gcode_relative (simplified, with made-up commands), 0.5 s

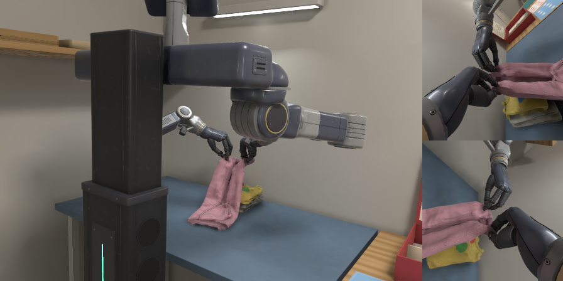R 569 120 196, 32 26 -91, 24 91 34, 0, tips 15 45 121, 18 60 125, 4 58 125, -13 52 122, -28 54 110. L 560 226 196, 33 -24 -91, -27 90 -34, 0, tips 19 -49 120, 28 -59 126, 3 -53 124, -12 -50 122, -28 -52 109. Base. Camera -599 -612 484, 78 61 -16, 62 -78 4

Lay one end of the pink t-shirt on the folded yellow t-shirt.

T1 G91 G1 X13.8 Y11.0 Z-7.4 A0.2 B1.6 C0.2 S0.0
T2 G91 G1 X14.5 Y11.7 Z-6.6 A-0.2 B1.0 C0.0 S0.0
